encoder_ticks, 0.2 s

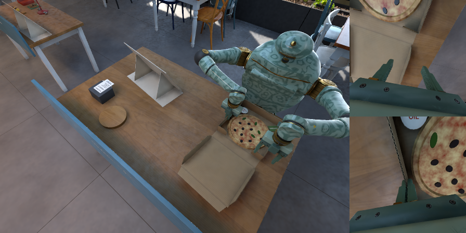R joints 127 31 -106 117 128 -93 114, 474 -105 36, 1 -1 -100, 7 100 -1, 2. L joints 127 26 -93 74 134 -111 84, 662 156 162, 18 -3 -98, 0 100 -3, 74. Torso joints 148. Base. Camera 1191 51 924, -47 -37 -80, -63 78 0
3490,2401,838,3376,3506,991,3349,2,3488,2348,995,2885,3567,783,3003,74,148,0,0,2048

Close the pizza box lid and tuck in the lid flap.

3487,2450,835,3377,3520,967,3285,0,3489,2348,995,2886,3568,782,3004,74,148,0,0,2048
